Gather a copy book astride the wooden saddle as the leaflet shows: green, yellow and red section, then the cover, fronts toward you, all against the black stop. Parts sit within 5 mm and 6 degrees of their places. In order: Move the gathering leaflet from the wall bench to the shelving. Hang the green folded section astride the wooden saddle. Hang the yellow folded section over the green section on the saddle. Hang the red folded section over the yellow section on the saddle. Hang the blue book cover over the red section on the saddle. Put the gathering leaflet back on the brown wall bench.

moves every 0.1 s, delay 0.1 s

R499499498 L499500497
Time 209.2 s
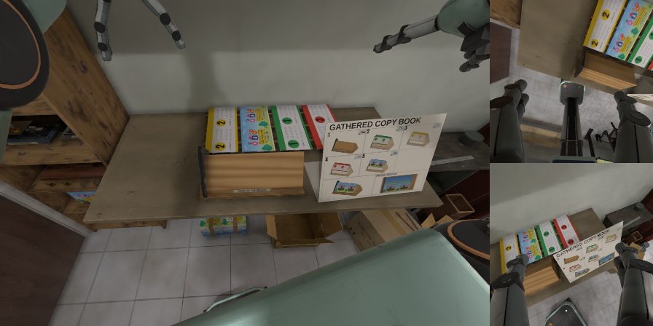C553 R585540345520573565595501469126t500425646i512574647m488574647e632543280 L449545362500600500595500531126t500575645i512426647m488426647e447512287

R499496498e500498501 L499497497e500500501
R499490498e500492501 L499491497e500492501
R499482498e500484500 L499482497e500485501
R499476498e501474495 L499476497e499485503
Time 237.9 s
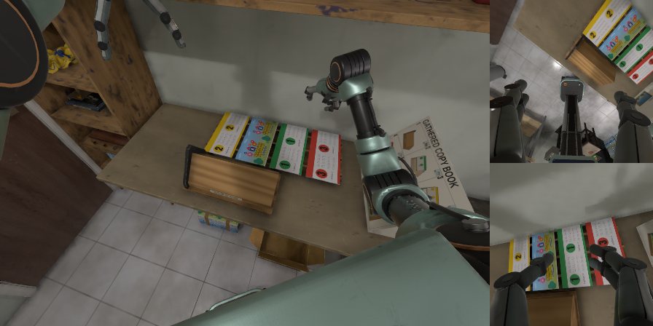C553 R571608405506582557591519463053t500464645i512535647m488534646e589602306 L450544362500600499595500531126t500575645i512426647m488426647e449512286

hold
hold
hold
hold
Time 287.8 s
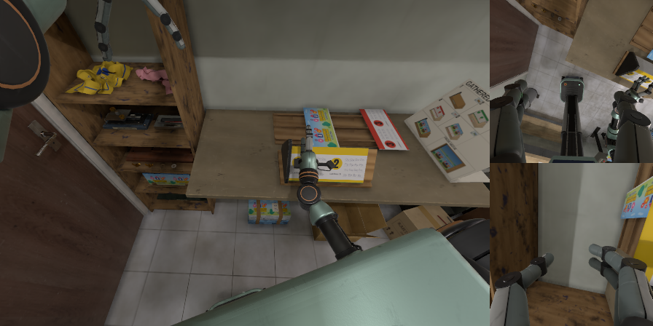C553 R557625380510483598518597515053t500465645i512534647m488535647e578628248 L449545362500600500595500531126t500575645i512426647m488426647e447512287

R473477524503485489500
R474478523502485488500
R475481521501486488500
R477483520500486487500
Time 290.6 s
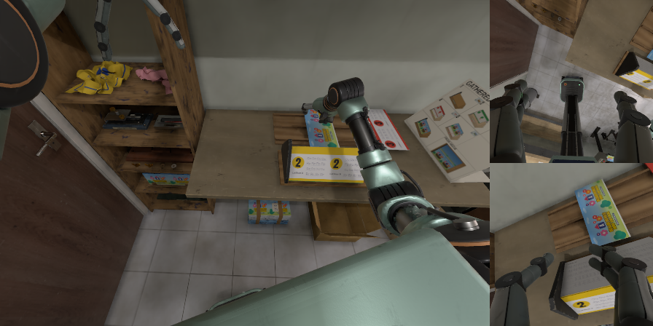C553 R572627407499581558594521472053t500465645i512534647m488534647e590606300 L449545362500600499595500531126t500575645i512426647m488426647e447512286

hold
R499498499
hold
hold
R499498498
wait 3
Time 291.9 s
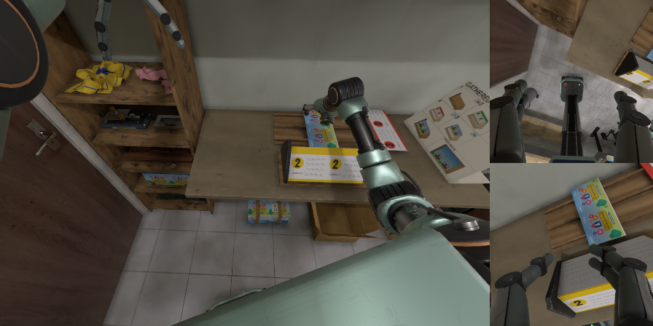C553 R573627406501582557594519471053t500465645i512534647m488534647e592606300 L450545362500600499595500531126t500575645i512426647m488426647e449512286

B493469505
B492461506
B490456507
B489452507
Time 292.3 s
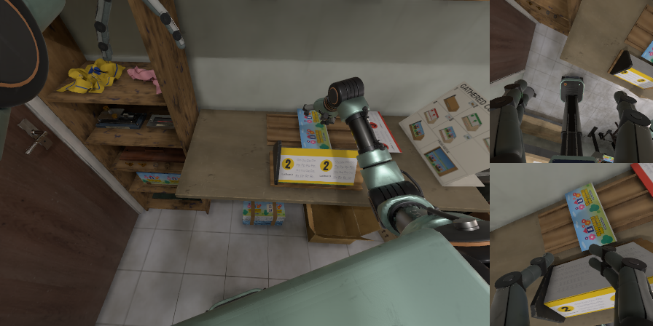C553 R573627406500582557594520471053t500465645i512534647m488534647e591606300 L450545362500600500595500531126t500575645i512426647m488426647e449512287

B488446508
B488442509
B487440509
B486436509
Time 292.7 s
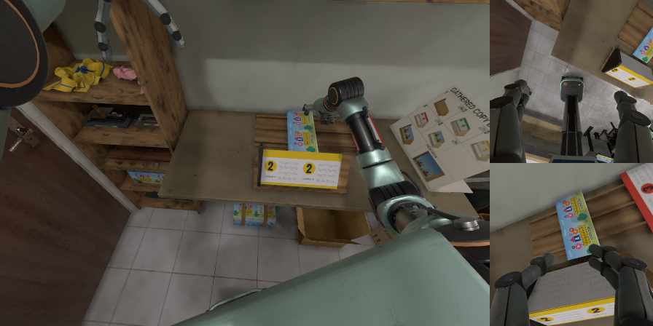C553 R573627406500582557594520471053t500465645i512534647m488534647e591606300 L449545362500600499595500531126t500575645i512426647m488426647e448512287

B485435510
B485431511
B485430511
B484429511
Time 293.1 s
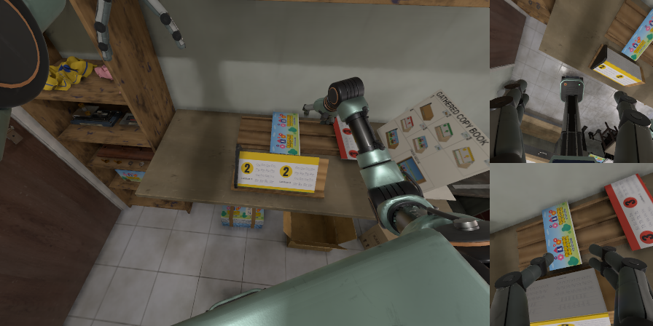C553 R573627406500582557594520471053t500465645i512534647m488534647e591606300 L449545362500600499595500531126t500575645i512426647m488426647e448512286

B484428511
B485430510
B485432510
B485434510
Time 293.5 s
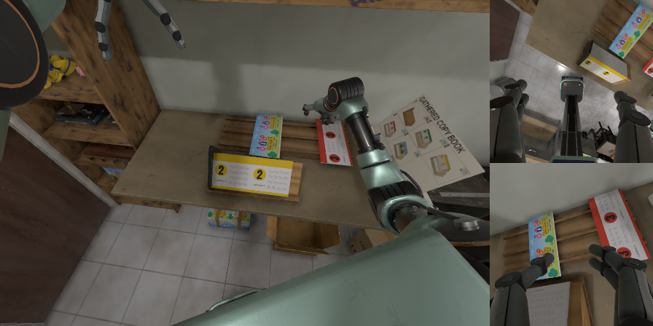C553 R573627407500582557594520471053t500465645i512534647m488534647e590606300 L449544362500600499595500531126t500575645i512426647m488426647e447512287

B486436510
B487439510
B487440509
B488444508
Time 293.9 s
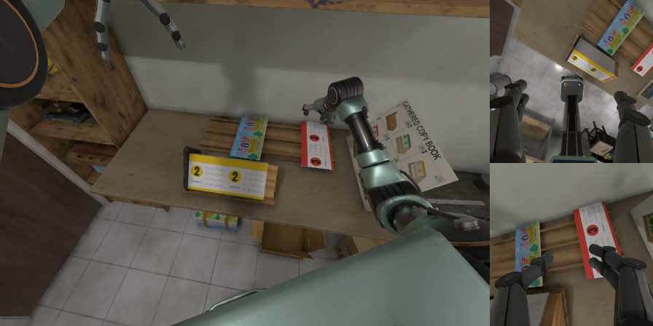C553 R572627406500582557594520471053t500465645i512534647m488534647e590606300 L449545362500600499595500531126t500575645i512426647m488426647e447512287

B489451507
B490455507
B491461506
B493466506
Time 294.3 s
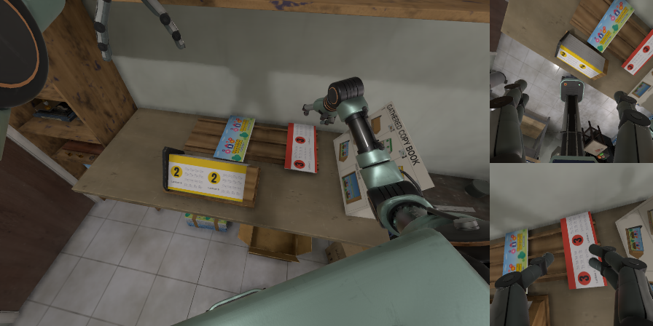C553 R572627406500582557594520471053t500465645i512534647m488534647e588606300 L449545362500600499595501531126t500575645i512426647m488426647e446512286

B494473505
B495479503
B497486502
B498493501
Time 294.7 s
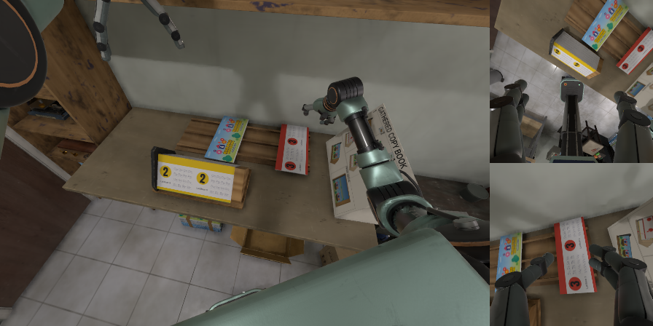C553 R572627406500582557594520471053t500465645i512534647m488534647e589606300 L449545362500600499595500531126t500575645i512426647m488426647e446512286

hold
hold
hold
hold
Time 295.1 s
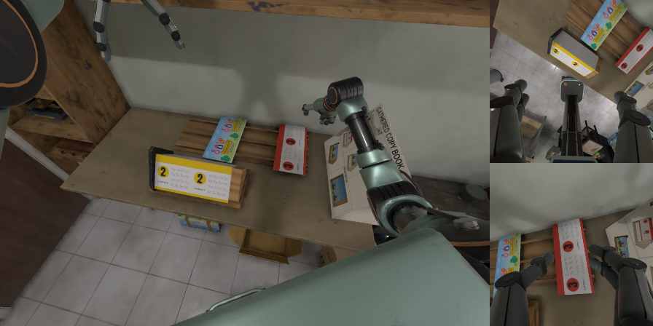C553 R572627406500582557594520471053t500465645i512534647m488534647e590606300 L449545362500600499595500531126t500575645i512426647m488426647e447512286

hold
R501504499
R500509499500501499500
R499517499500502498500 L497500496
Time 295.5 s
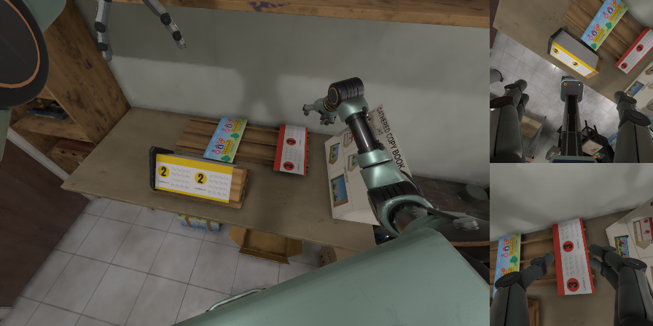C553 R573628406500582557594520471053t500465645i512534647m488534647e590606300 L449545362500600499595500531126t500575645i512426647m488426647e447512286

R498526500500503498500
R499536501500503497500
R500541501500504497500
R501545501500504497500
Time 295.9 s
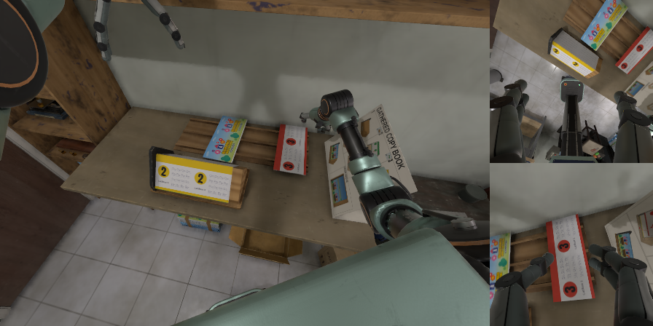C553 R573640407505582556593517468053t500465645i512534647m488534647e586610298 L449545362500600499595500531126t500575645i512426647m488426647e448512286

R501547501500504497500
R501545501501503497500
R500542501501503497500
R499534500
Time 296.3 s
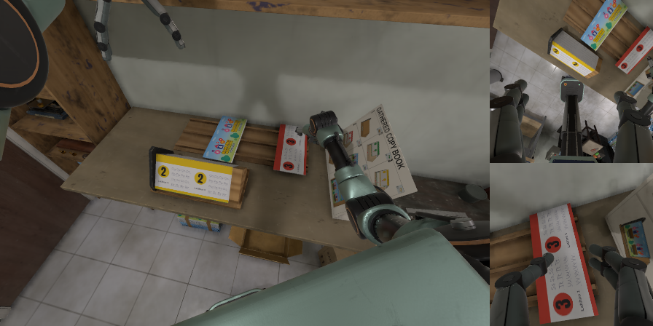C553 R574660408511582556592513462053t500465645i512534647m488534647e578614296 L449545362500600499595500531126t500575645i512426647m488426647e447512286

R499525499500501499500
R500516499
R500508499
hold
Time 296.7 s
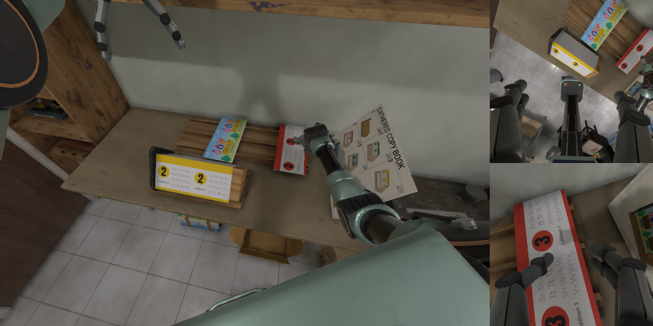C553 R574673409514582555591511460053t500465645i512534647m488534647e574615297 L449545362500600499595500531126t500575645i512426647m488426647e448512286

hold
hold
hold
R499507499500501499500
R499515500
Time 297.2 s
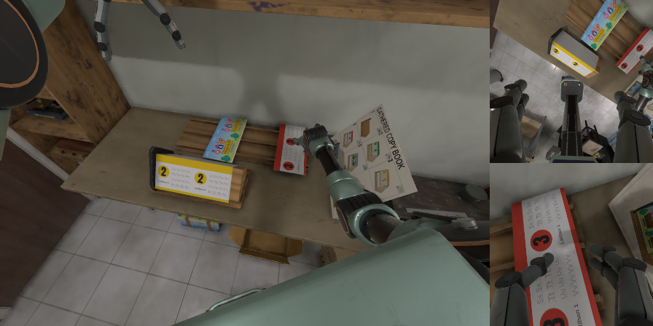C553 R574674409514582555591511461053t500465645i512534647m488534647e574615297 L449545362500600499595500531126t500575645i512426647m488426647e448512286

R498516500501500501500
R499512499501500502500
R498509499501500504500
R498505499501500506500
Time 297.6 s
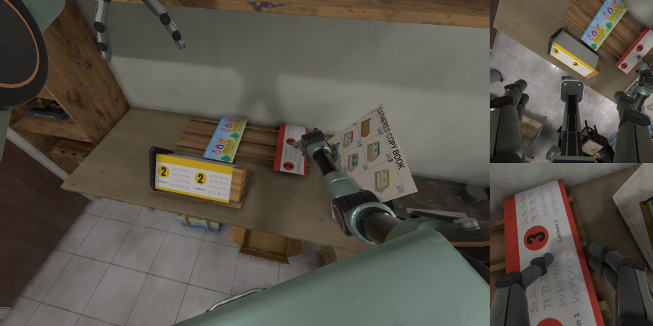C553 R574681409514582556591512460053t500465645i512534647m488534647e571614299 L449545362500600499595500531126t500575645i512426647m488426647e448512286

R497503499502500508500
R497501499502500509500
R497500498502500511500
R497499498503500513500
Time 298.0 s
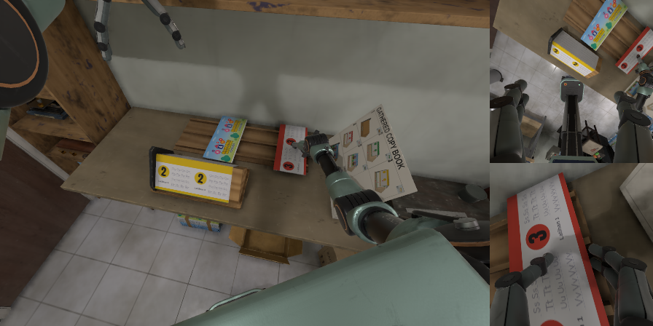C553 R573682410505581558589522460053t500465645i512534647m488535647e573614299 L449545362500600500595500531126t500575645i512426647m488426647e448512287

R499497498503500516500
R502493498503500518500
R503490497504500519500
R503487497505500519500
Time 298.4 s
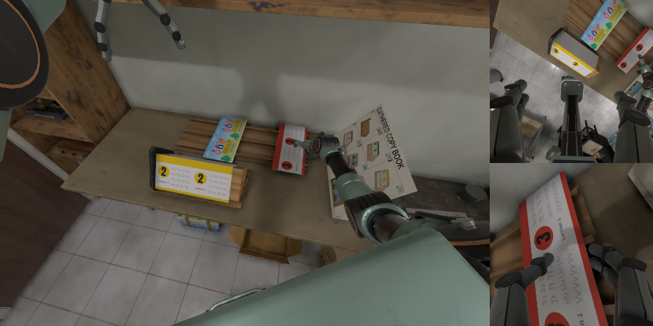C553 R572681410488578561582543461052t500465645i512534647m488534647e579613297 L449545362500600499595500531126t500575645i512426647m488426647e447512287

R503487497504500517500
R503487497504499516500
R500489498504499515500
R499489499503500514500
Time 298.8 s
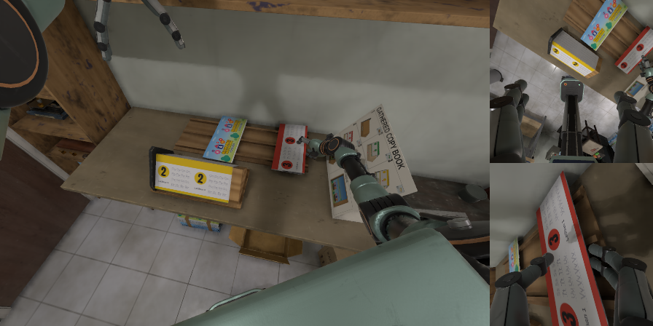C553 R573676410468569565568565465053t500465645i512534647m488535647e587612295 L449545362500600499595500531126t500575645i512426647m488426647e447512286

R498485499503500514500
R497480499503500514500
R496479499503500512500
R495479499502500510500t500504500i500496500m500496500
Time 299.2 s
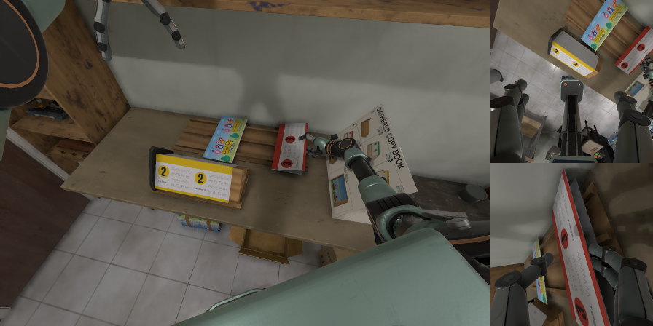C553 R573670410455558568552579468053t500465645i512534647m488535647e590611294 L449545362500600499595500531126t500575645i512426647m488426647e447512286

R494481499502500508500t500512500i500488500m500488500
R493484499502500507500t500512500i500488500m500488500
R491486499501500505500t500512500i500488500m500487500
R490490500501500503500t500512500i500488500m500487500
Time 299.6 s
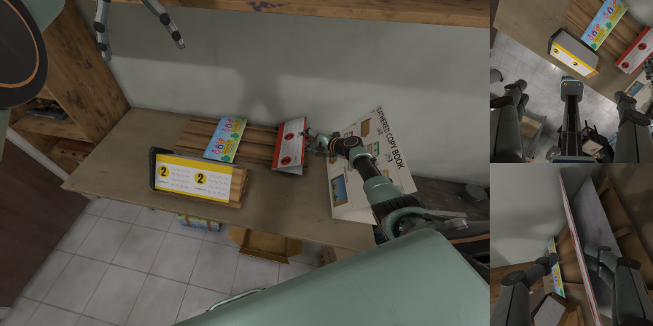C553 R570662410448549570542586470034t500474646i512525647m488526647e592610293 L449545362500600499595500531126t500575645i512426647m488426647e447512287

R491498500t500503499i500497499m500497499
R492504499t500514495i500489496m500489496
R493508499501499499500t500504500i500497500m500497500
R493508498502498497500t500512496i500491497m500490497
